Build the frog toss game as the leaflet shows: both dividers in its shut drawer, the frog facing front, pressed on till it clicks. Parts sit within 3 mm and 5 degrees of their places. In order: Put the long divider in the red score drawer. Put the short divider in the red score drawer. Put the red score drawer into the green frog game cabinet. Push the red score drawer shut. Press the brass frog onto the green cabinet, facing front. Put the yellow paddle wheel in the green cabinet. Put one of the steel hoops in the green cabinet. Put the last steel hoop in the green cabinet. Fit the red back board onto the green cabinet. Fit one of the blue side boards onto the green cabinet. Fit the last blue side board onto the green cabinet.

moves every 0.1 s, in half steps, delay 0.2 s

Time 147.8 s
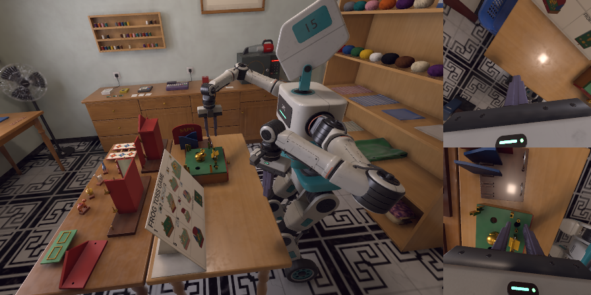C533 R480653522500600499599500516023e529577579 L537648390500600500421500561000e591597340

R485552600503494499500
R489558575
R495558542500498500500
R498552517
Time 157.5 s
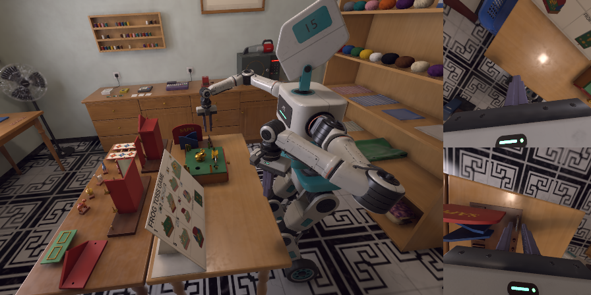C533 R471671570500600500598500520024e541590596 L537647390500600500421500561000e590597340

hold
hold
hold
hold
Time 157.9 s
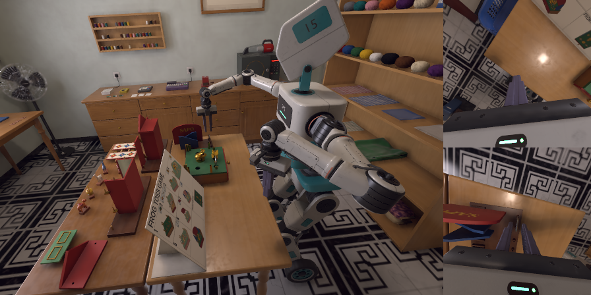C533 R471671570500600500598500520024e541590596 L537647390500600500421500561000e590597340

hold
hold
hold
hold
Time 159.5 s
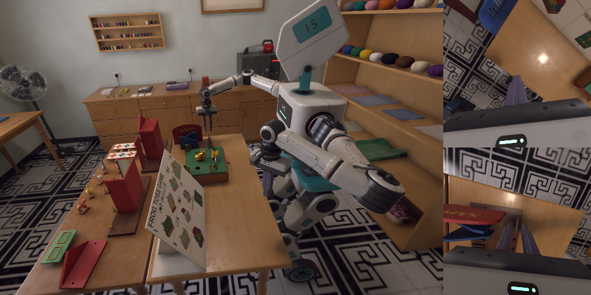C533 R471671570500600500598500520024e541590596 L537647390500600500421500561000e590597340

hold
hold
hold
hold
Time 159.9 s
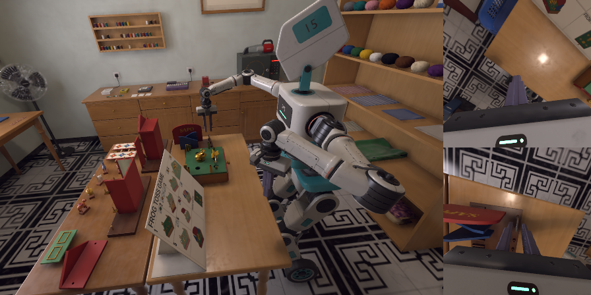C533 R471671570500600500598500520024e541590596 L537647390500600500421500561000e590597340

hold
hold
hold
hold
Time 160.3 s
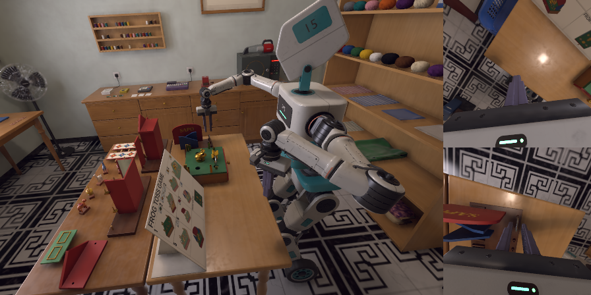C533 R471671570500600500598500520024e541590596 L537647390500600500421500561000e590597340

hold
R500520500
R500540500
R500548500
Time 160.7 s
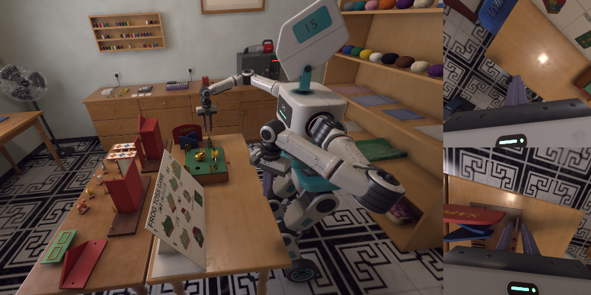C533 R471671570500600500598500520024e540590596 L537647390500600500421500561000e590597340

R500544500
R502542501
R500536500500500500476
R499522502
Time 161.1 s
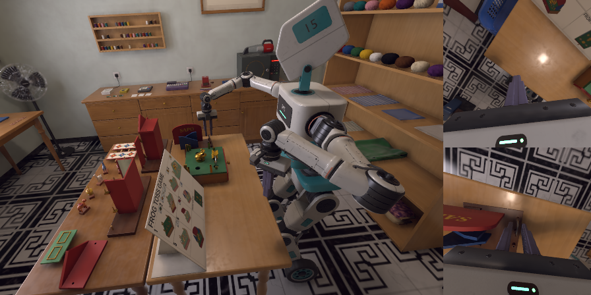C533 R472681570500600500598500520024e539594596 L537647390500600500421500561000e590597340

R500508500
hold
R500500500
hold
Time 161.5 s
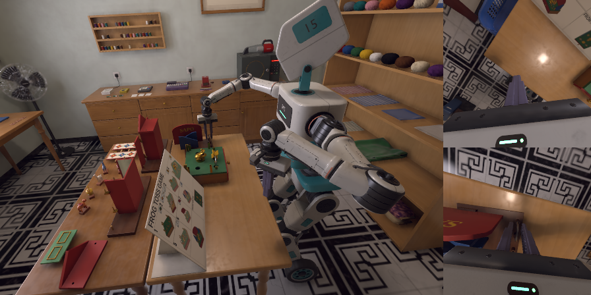C533 R472686570500600500598500520004e539595595 L537647390500600500421500561000e590597340

hold
hold
hold
R500476500
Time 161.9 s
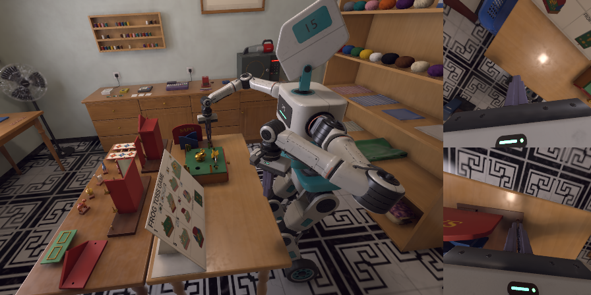C533 R471686570500600500598500520004e539595595 L537647390500600500421500561000e590597340

R502450496e505476503
R504434484e504466500
R505430467
R511438434498504499500
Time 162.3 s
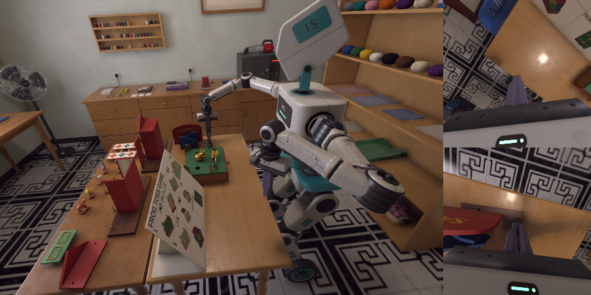C533 R472677569500600500598500520004e540591596 L537647390500600500421500561000e590597340

R516450405498506499500
R518458393501506498500
R520462389501506498500
R519462386e467470454
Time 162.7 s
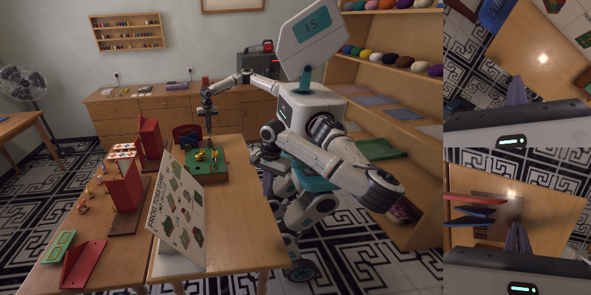C533 R475665551500600500599500517004e537585592 L537647390500600500421500561000e590597340

R521462387498504499500e469468451
R521460387498506499500
R518466393500506500500
R515492411500504500500
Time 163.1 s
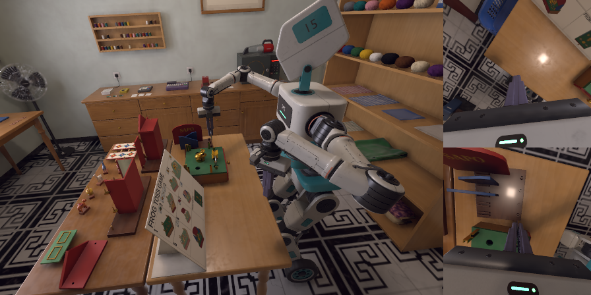C533 R480656526500600500599500513004e530579581 L537647390500600500421500561000e590597340

R513522435498504499500
R506540465
R502542487
R501528498499500502500
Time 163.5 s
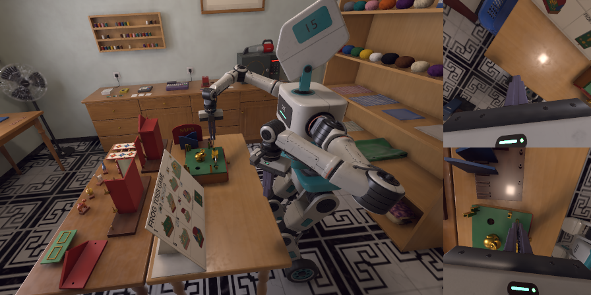C533 R482659511501600500599499510004e525579572 L537647390500600500421500561000e590597340

hold
R499500502
hold
hold
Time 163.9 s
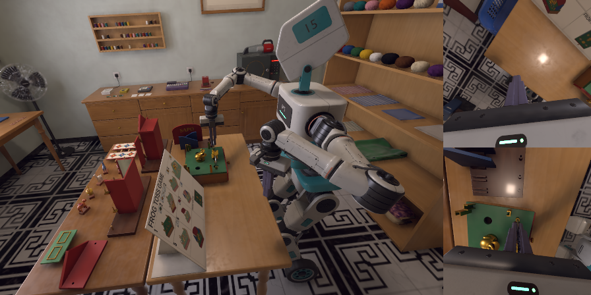C533 R483663511500600500600500510004e524581572 L537647390500600500421500561000e590597340

hold
hold
hold
hold
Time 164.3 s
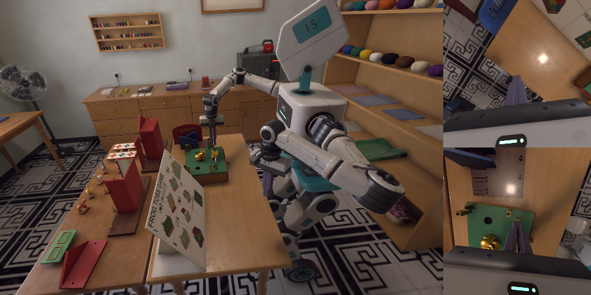C533 R483662511500600500600500510004e524581572 L537647390500600500421500561000e590597340

hold
hold
R500504500
R500508500
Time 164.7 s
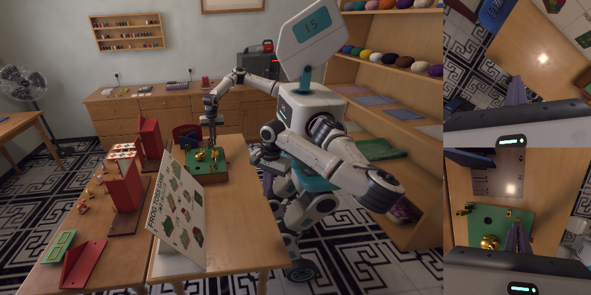C533 R483662511500600500600500510004e524581572 L537647390500600500421500561000e590597340

R500516500
R500520500
hold
R500504500
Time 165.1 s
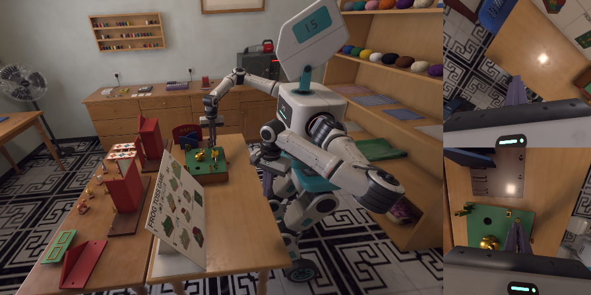C533 R483665511500600500600500510004e524582572 L537647390500600500421500561000e590597340

hold
hold
hold
hold
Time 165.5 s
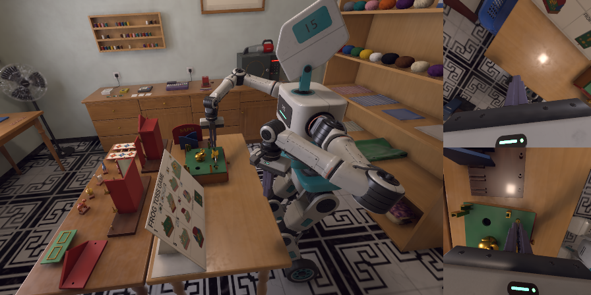C533 R483666511500600500600500510004e524583572 L537647390500600500421500561000e590597340

hold
hold
R500510500
R500518500500500500511e497502496
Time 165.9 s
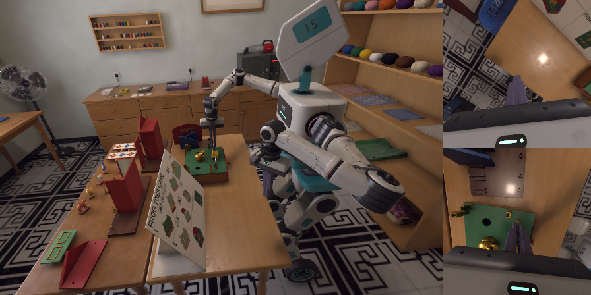C533 R483666511500600500600500510004e524583572 L537647390500600500421500561000e590597340

R500516500
hold
hold
hold
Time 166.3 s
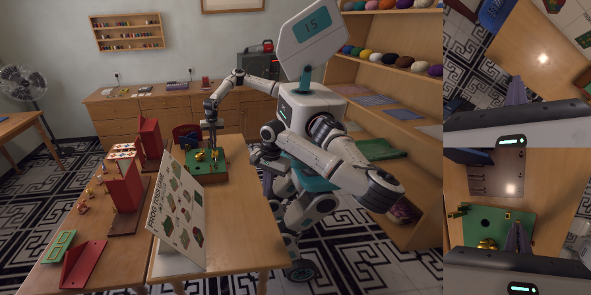C533 R483669511500600500600500510006e523583572 L537647390500600500421500561000e590597340

hold
hold
hold
hold
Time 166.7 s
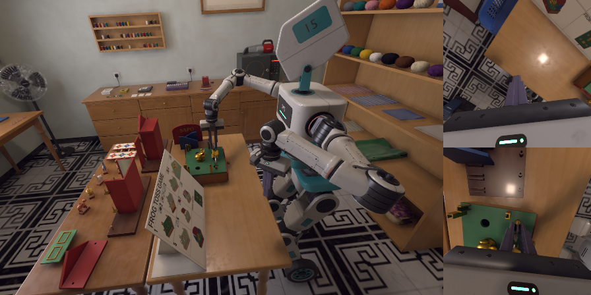C533 R483669511500600500600500510015e523583572 L537647390500600500421500561000e590597340

hold
hold
hold
hold
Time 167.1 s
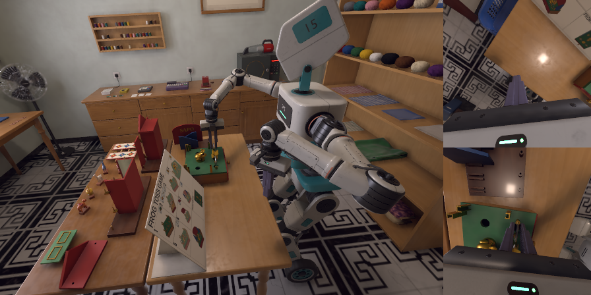C533 R483669511500600500600500510015e523583572 L537647390500600500421500561000e590597340

hold
hold
hold
hold
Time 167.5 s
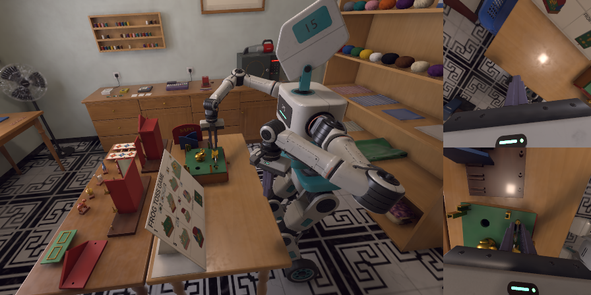C533 R483669511500600500600500510015e523583572 L537647390500600500421500561000e590597340

hold
hold
hold
hold
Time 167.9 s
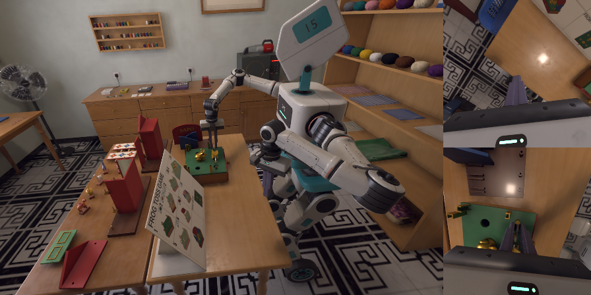C533 R483669511500600500600500510015e523583572 L537647390500600500421500561000e590597340

R500478500
R500456500
R500438500
R500432500
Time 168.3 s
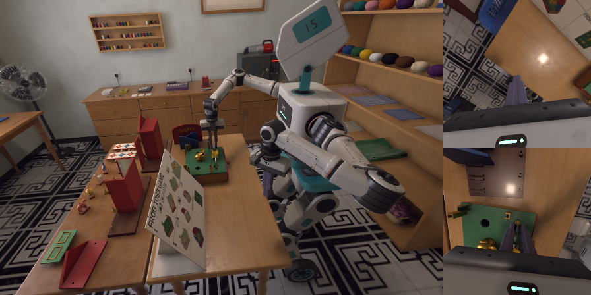C533 R482666511500600500599500510015e524581572 L537647390500600500421500561000e590597340

R500440500
R500454500
R500476500
hold
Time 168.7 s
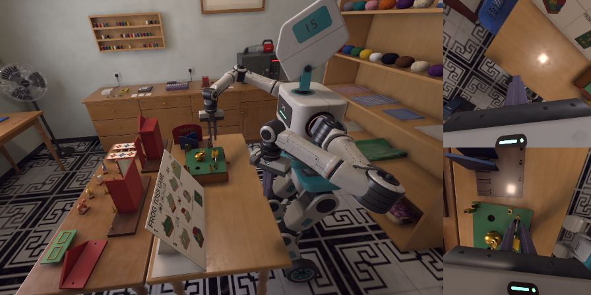C533 R483652511500600500600500510015e526576572 L537647390500600500421500561000e590597340

R500500500
hold
hold
B508500505
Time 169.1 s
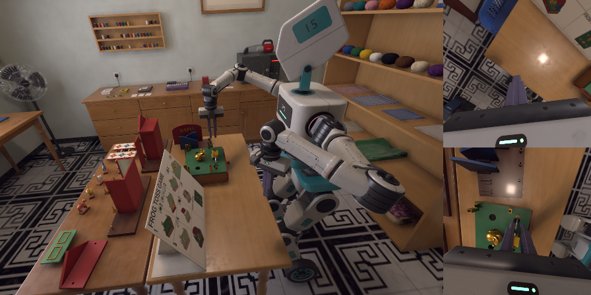C533 R483650511500600500600500510015e526576572 L537647390500600500421500561000e590597340

B523500514
B538501523
R495504497 B546501527
B546501527
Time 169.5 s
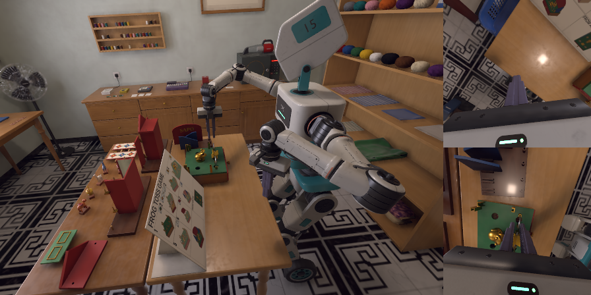C533 R476650508499600500599501513015e514576569 L534647388500600500419500559000e587597339

L503500499 B538501523
R502500501 B523501514
L502498501
hold
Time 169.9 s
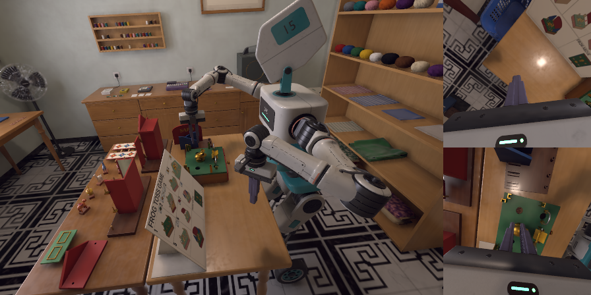C533 R455651496500600500598500520015e491576561 L522648381500600500415500553000e580597337

L504498502
hold
hold
hold
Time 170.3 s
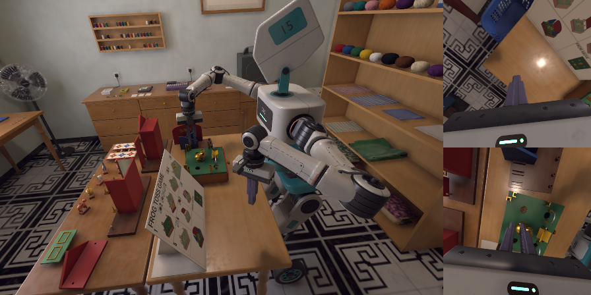C533 R455650496500600500598500520015e492576561 L522647381500600500415500553000e580597337

hold
hold
hold
hold
